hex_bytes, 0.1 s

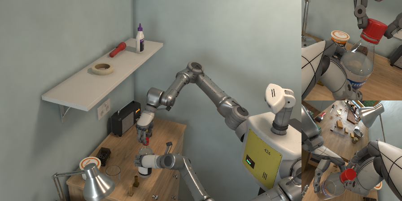R -6 951 1252, 0 100 0, -54 0 -84, 25, tips 15 28 134, 26 69 135, 6 70 135, -11 47 60. L -2 1078 1252, -10 62 78, 99 0 13, 80, tips 11 -4 134, 25 -99 135, 6 -100 135, -11 -101 131. Camera 1211, 1 50 87, 100 -2 0

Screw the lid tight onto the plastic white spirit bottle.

800800800800800800E588008008008008008008008008008008008008008008008008008005158037EF80080080D800800815800800815800
